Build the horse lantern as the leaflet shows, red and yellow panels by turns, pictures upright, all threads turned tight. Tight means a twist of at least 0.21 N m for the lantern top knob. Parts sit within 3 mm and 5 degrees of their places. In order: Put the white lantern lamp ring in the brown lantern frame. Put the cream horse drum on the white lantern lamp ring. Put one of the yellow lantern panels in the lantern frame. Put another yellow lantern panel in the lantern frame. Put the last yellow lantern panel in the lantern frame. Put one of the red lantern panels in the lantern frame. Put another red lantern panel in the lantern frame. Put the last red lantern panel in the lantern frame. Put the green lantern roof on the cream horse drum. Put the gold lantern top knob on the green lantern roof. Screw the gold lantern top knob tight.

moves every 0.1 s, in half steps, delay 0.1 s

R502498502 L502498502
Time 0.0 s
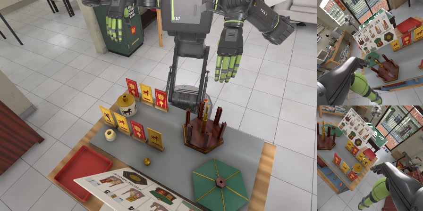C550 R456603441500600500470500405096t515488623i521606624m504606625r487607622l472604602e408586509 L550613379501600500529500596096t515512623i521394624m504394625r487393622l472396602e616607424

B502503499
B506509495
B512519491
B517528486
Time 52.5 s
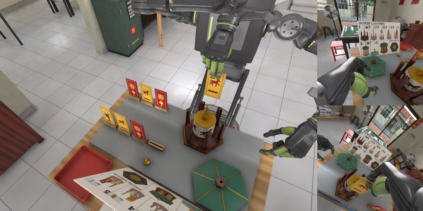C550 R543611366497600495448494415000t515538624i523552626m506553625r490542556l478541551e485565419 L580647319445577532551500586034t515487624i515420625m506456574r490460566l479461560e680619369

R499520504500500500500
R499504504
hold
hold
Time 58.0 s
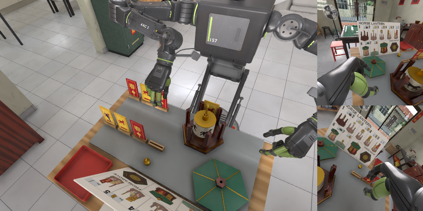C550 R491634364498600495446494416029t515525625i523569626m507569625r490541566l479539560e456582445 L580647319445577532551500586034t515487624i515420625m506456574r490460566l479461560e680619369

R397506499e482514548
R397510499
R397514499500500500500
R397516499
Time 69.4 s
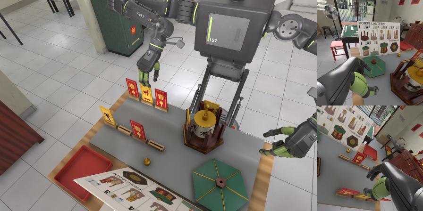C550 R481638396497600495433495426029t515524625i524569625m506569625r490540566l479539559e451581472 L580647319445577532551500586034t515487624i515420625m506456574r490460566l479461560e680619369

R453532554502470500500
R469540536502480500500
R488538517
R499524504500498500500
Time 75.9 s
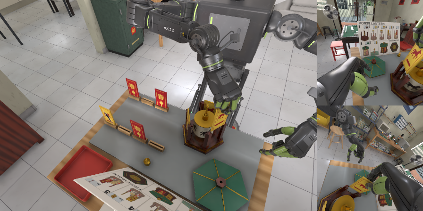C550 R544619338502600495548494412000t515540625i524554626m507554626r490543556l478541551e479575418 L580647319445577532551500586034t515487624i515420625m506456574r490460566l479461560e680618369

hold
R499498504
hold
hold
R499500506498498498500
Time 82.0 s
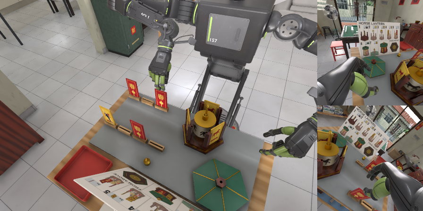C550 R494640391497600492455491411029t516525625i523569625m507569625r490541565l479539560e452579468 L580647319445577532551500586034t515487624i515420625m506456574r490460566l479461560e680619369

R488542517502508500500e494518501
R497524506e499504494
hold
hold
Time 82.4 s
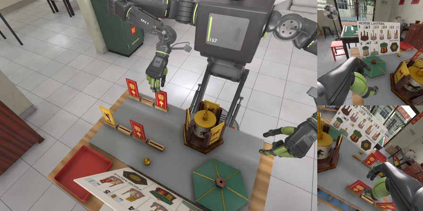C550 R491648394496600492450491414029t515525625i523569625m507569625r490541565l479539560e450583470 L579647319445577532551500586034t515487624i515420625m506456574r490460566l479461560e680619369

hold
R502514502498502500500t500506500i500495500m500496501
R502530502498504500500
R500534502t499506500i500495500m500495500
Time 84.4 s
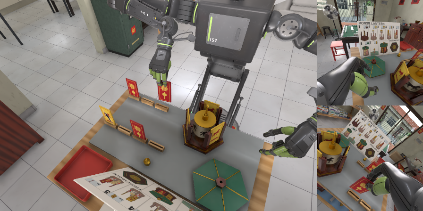C550 R497636390497600491466491406000t515540624i524554625m506554625r490541560l479540554e452578471 L580647319445577532551500586034t515487624i515420625m506456574r490460566l479461560e680619369

R535452476500464498500r500501497l500500498
R535454476500464500500
R535456478500464500500
R535458478500462498500r499501499l500501499
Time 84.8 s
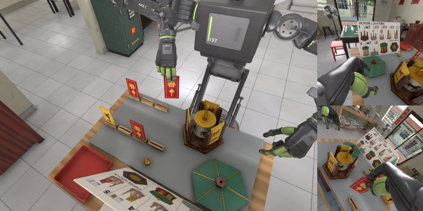C550 R505625385499600492492492401000t515540624i524554625m506554625r490541557l479540552e453573469 L579647319445577532551500586034t515487624i515420625m506456574r490460566l479461560e680619369

R537460477500462498500
R535462476500464500500
R533466480500466500500
R520478488500480500500e506490485
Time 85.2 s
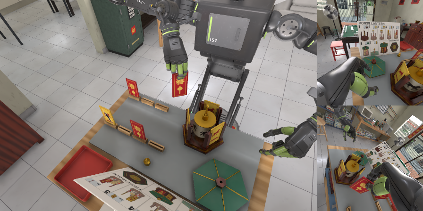C550 R513617379502600492520492402000t515540624i524554625m506554625r490542556l478541551e455571464 L579647319445577532551500586034t515487624i515420625m506456574r490460566l479461560e680619369

Re504492497
hold
hold
R515484494498484500500
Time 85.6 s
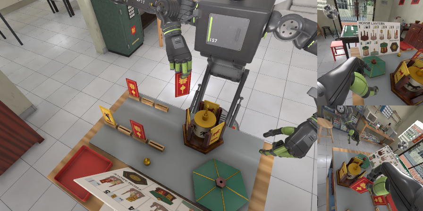C550 R515615378502600493526492404000t515540624i524554625m506554625r490542556l478541551e456569462 L580647319445577532551500586034t515487624i515420625m506456574r490460566l479461560e680619369

R531472482500468500500
R536468474500462500500
R536468474500464500500
R535470478500464498500
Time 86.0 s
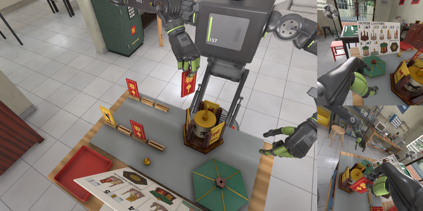C550 R521610373503600493546492412000t515540624i524554625m506554625r490542556l478541551e457569456 L580647319445577532551500586034t515487624i515420625m506456574r490460566l479461560e680619369

R537470481500464498500
R535472478500462500500
R535476478500464500500e523502447
R535478476500464500500
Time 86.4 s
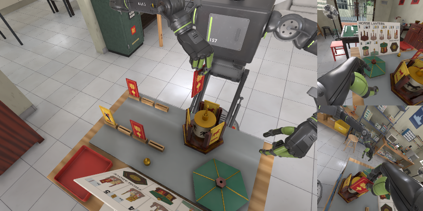C550 R529604368505600495569493428000t515540624i524554625m506554625r490542556l478541551e460571445 L580647319445577532551500586034t515487624i515420625m506456574r490460566l479461560e680619369

R535478476498464500500
R535482478500464500500
R535484478500464500500
R535488478500464500500
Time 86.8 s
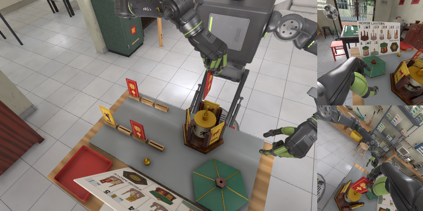C550 R538600363506600497586493449000t515540624i524554625m506554625r490542556l478541551e467572433 L580647319445577532551500586034t515487624i515420625m506456574r490460566l479461560e680619369

R535492478500464500500i498494498r500501499
R535498478500464500500e547508446
R535504476500464502500
R535518478498464502500
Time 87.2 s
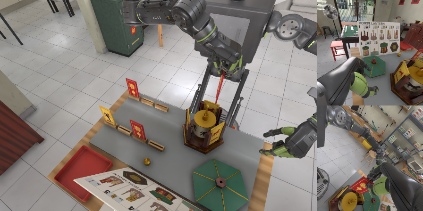C550 R545600357506600499596494474000t515540624i523554625m506554625r490543556l478541551e476575421 L580647319445577532551500586034t515487624i515420625m506456574r490460566l479461560e680619369

R533536480498466500500
R524556485500474500500
R513564492500484500500
R506546499e503522492
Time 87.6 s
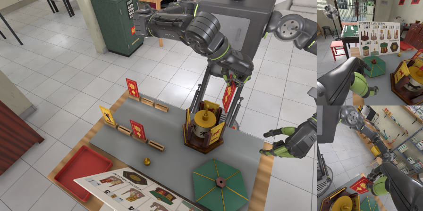C550 R552609353506600500600495496000t515540624i523554625m506554625r490543556l478541551e485581412 L580647319445577532551500586034t515487624i515420625m506456574r490460566l479461560e680618369

R501520504
R499504506
hold
R498500502
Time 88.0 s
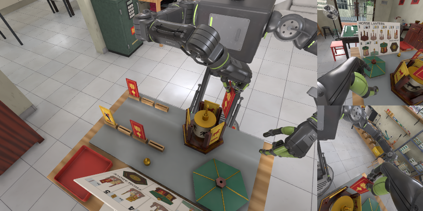C550 R552614353506600500600494497000t515540624i523554625m506554625r490543556l478541551e485584411 L580647319445577532551500586034t515487624i515420625m506456574r490460566l479461560e680618369

hold
hold
Rt500510497
R499498504500498500500
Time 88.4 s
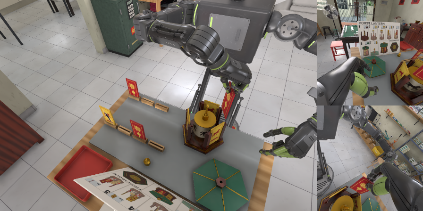C550 R552615352506600500600494497000t515540624i523554625m506554625r490543556l478541551e485584411 L580647319445577532551500586034t515487624i515420625m506456574r490460566l479461560e680619369

R497502504502498498500
R498512502503498494500
R498526502
R497536504
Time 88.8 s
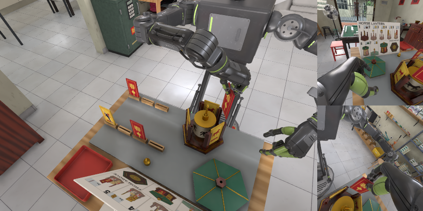C550 R552617352508600501600492499000t514540624i523554625m506554625r490543556l478541551e485586410 L580647319445577532551500586034t515487624i515420625m506456574r490460566l479461560e680619369

R497528504500500500500
R499516504
R499510504
R499508504
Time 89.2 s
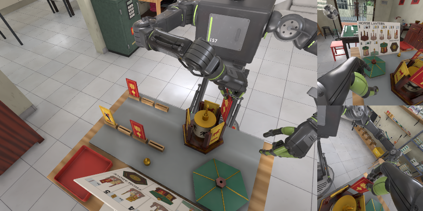C550 R552622352508600502600492499000t514540624i523554625m506554625r490543556l478541551e483590410 L580647319445577532551500586034t515487624i515420625m506456574r490460566l479461560e680618369

R500504502
hold
hold
R499498504
R499502504
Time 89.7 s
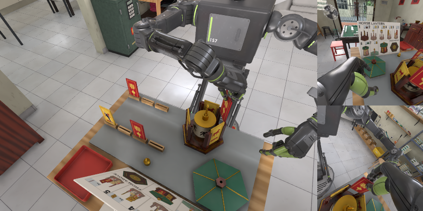C550 R552624352508600502600492499000t514540624i523554625m506554625r490543556l478541551e483591410 L580647319445577532551500586034t515487624i515420625m506456574r490460566l479461560e680618369

R499526504
R499554504500502500500e494524501
R499576504e492534503
R499582504500502500500e494540501
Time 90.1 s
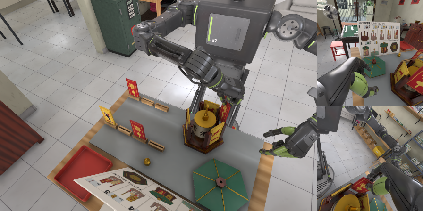C550 R552632352508600502600492498000t514540624i523554625m506554625r490543556l478541551e482594410 L580647319445577532551500586034t515487624i515420625m506456574r490460566l479461560e680619369

R499576504
R499560504500502502500
R499542504
R499526504
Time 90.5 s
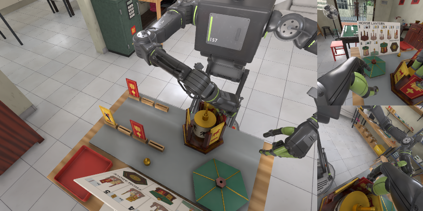C550 R552648353507600502600493497000t514540624i523554625m506554625r490543556l478541551e481602411 L580647319445577532551500586034t515487624i515420625m506456574r490460566l479461560e680618369

R500512502
R500504502
hold
hold
Rt500505498i500497499m500498499
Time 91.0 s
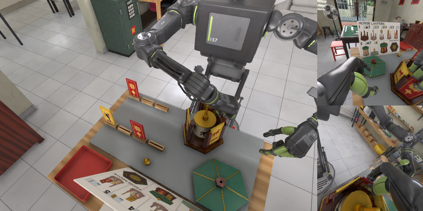C550 R552650353507600502600493496000t514540624i523554625m506554625r490543556l478541551e481604411 L580647319445577532551500586034t515487624i515420625m506456574r490460566l479461560e680618369

Rt499500500i500499500m500500501
R498502502t500498500i500502500m500502500
Rt500496500i500504500m500504500
Rt501490499i501512500m500511499r500499502l500499502
R499496504t501486500i500514500m500513500r500497503l500499504
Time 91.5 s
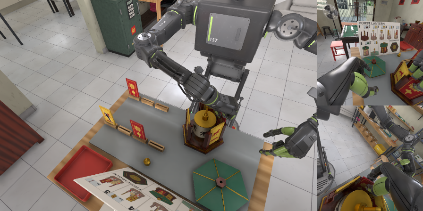C550 R552650352507600502600493496004t514537624i523556625m506556625r490543556l478541551e481604411 L580647319445577532551500586034t515487624i515420625m506456574r490460566l479461560e680618369

Rt501490500i500510500r500498506l500499503
Rr500499504l501499505
Rm500501500l501499504
Rr500500502l501499504
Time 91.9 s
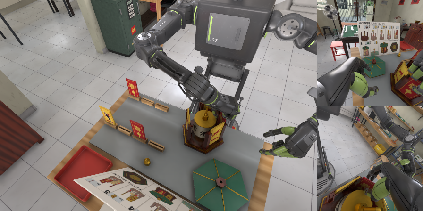C550 R552650352507600502600493496029t515525624i523569625m506569625r490540561l478540555e481604411 L580647319445577532551500586034t515487624i515420625m506456574r490460566l479461560e680618369

Rr500500502l500500502
R499496504r500500502
R499478504r500500502
R499452504r500500502
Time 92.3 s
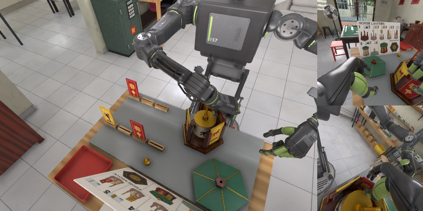C550 R552650353507600502600493496029t515525624i523569625m506569625r490540564l478539559e481604411 L580647319445577532551500586034t515487624i515420625m506456574r490460566l479461560e680618369

R499424504r500500502e502456500
R499404504e506446499
R488410502500508500500e497450508
R467436502500522500500
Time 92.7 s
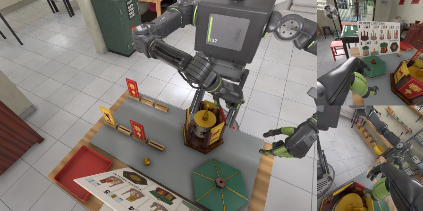C550 R552633353507600501600493496029t515525624i523569625m506569625r490540566l478539559e482596411 L580647319445577532551500586034t515487624i515420625m506456574r490460566l479461560e680619369

R449462503500534500500
R445478503498536498500
R445488503498536500500
R449494503500536500500
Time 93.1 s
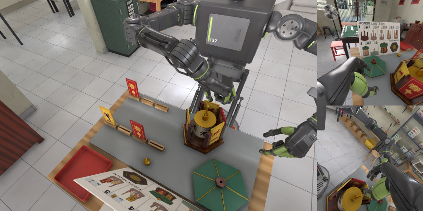C550 R541625352508600499596492472029t515525624i523569625m506569625r490540566l478539559e474590418 L579647319445577532551500586034t515487624i515420625m506456574r490460566l479461560e680619369

R449496503500536500500
R449498503500536500500e468484542
R447500503500536500500e472480541
R447502503500536500500
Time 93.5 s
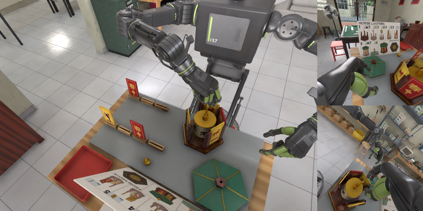C550 R530625352507600497585492447029t515525624i523569625m506569625r490540566l478539559e466587427 L580647319445577532551500586034t515487624i515420625m506456574r490460566l479461560e680619369

R447502503500538500500
R449504501498538500500
R447504501498536502500
R447506503500536500500
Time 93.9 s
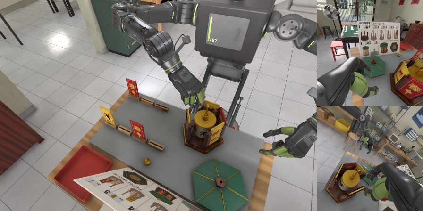C550 R519626352506600495566492426029t515525624i523569625m506569625r490540566l478539559e461584436 L580647319445577532551500586034t515487624i515420625m506456574r490460566l479461560e680618369

R449506503500536500500e490480531
R449506503500536502500
R447506503500536502500
R447508503500536500500
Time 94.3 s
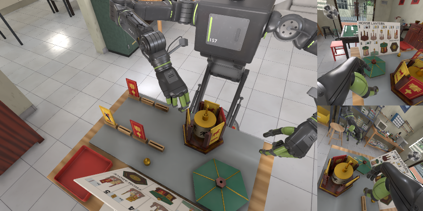C550 R507628352504600493544492411029t515525624i523569625m506569625r490540566l478539559e458580443 L580647319445577532551500586034t515487624i515420625m506456574r490460566l479461560e680619369

R447510503500536500500
R449510501498536502500
R449510503498536502500e498486516
R449510503500536500500e498490512
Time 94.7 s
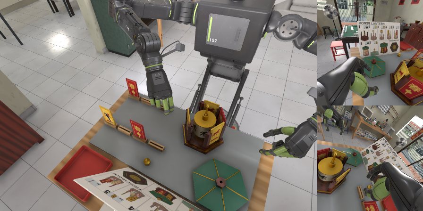C550 R496630352502600492518491402029t515525624i523569625m506569625r490540566l478539559e456579448 L580647319445577532551500586034t515487624i515420625m506456574r490460566l479461560e680619369

R447512503500538500500e499494508
R447514503500538500500e499496506
R447514501500536502500
R447516501500536502500
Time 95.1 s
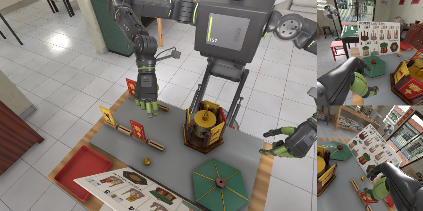C550 R485633352500600491491491401029t515525624i523569625m506569625r490540566l478539559e456577450 L580647319445577532551500586034t515487624i515420625m506456574r490460566l479461560e680618369

R449518503500536500500
R449520503500536500500
R449524503500536502500
R449530501500536502500e504506486
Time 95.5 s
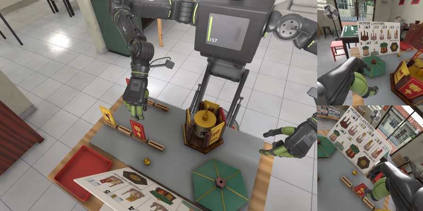C550 R473638352498600492464491407029t515525624i523569625m506569625r490540566l478539559e456578450 L580647319445577532551500586034t515487624i515420625m506456574r490460566l479461560e680618369

R460536501500528500500
R477540503500516500500
R489532505500508502500
R497516504
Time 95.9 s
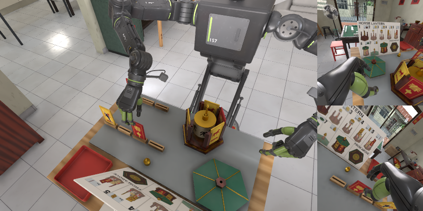C550 R466646352496600492448491415029t515525624i523569625m506569625r490540566l478539559e456581448 L580647319445577532551500586034t515487624i515420625m506456574r490460566l479461560e680619369

hold
hold
hold
R500514500500498498500t500504500i500495500m500496500
R500530500
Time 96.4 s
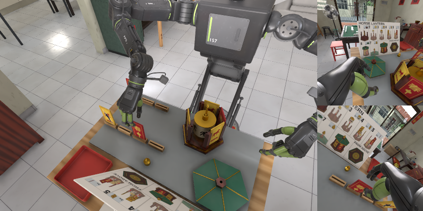C550 R466647352495600492448491415029t515525624i523569625m506569625r490540566l478539559e456582448 L580647319445577532551500586034t515487624i515420625m506456574r490460566l479461560e680619369

R500534502t500504500i500495500m500495500
R500528502t500504500i500495500m500495500
R500516502t500504500i500495500m500495500
Ri500495500m500495500
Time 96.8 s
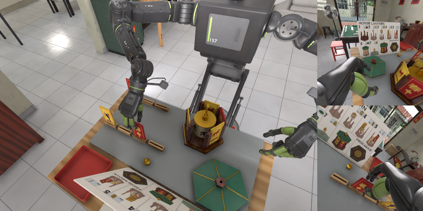C550 R466654352496600493449492415019t515529624i523563625m506563625r490540566l478539559e455585446 L579647319445577532551500586034t515487624i515420625m506456574r490460566l479461560e680619369

Rt500504500i500495500m500495500
Rt500504500i500495500m500495500
Rt500504500i500495500m500495500
Rt500504500i500494500m500495500
